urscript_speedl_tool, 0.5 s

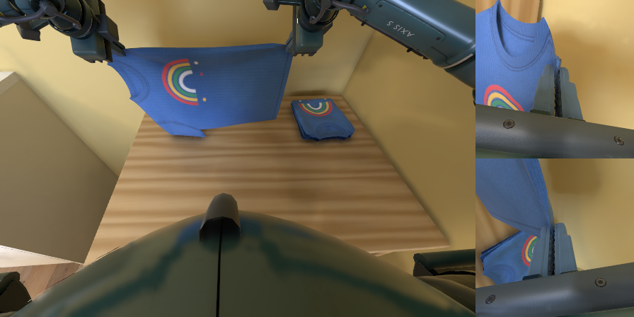R 136 182 511, -6 68 73, -3 -73 68, 3. L -295 183 487, -5 67 74, -4 -74 67, 4. Base. Head -4 52. Camera 1268, 0 79 62, 100 0 0

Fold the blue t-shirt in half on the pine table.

speedl(in_tool([0.000, -0.119, -0.017, 0.20, 0.00, 0.00]), a=5) # right
rq_move(252) # right
speedl(in_tool([0.001, -0.118, -0.017, 0.21, 0.00, 0.00]), a=5) # left
rq_move(251) # left
set_base([0.000, 0.000, 0.000])
set_head([0.00, 0.00])
